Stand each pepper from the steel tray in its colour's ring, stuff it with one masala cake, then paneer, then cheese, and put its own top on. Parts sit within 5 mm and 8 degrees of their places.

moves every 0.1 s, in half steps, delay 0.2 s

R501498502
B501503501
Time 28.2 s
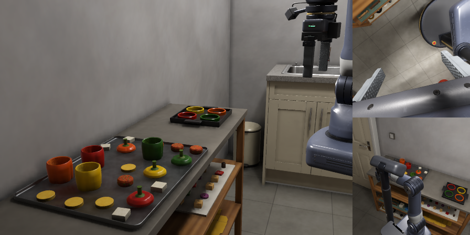C517 R587537461500600500563500578110e645472524

B503509504
B507519508
B510529512
B513538516
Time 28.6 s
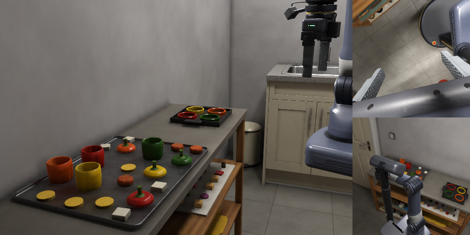C517 R586537459499600500562500578110e643472523

B515544519
B516550521
B518557524
B520561526
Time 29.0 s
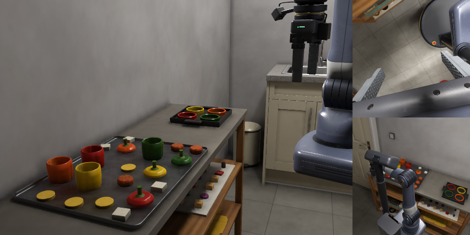C517 R574537445500600500558500582110e630472513

B521563527
R501500504 B521564527
B520563527
B520562527
